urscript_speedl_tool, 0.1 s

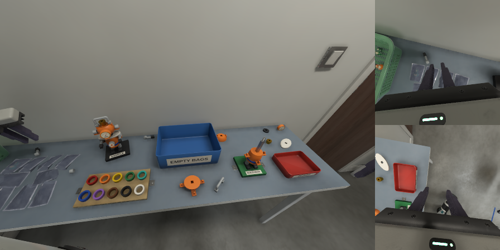R 518 347 154, 0 100 0, 12 0 -99, 58. L -691 398 380, -17 94 31, 88 0 48, 23. Base. Head 13 40. Camera 524, 0 64 77, 100 0 0

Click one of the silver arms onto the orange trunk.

speedl(in_tool([0.000, 0.000, 0.000, 0.00, 0.00, 0.00]), a=5) # right
rq_move(139) # right
speedl(in_tool([0.058, -0.143, 0.196, 0.27, 0.11, -0.63]), a=5) # left
rq_move(210) # left
set_base([0.000, 0.000, 0.00])
set_head([0.00, 0.00])
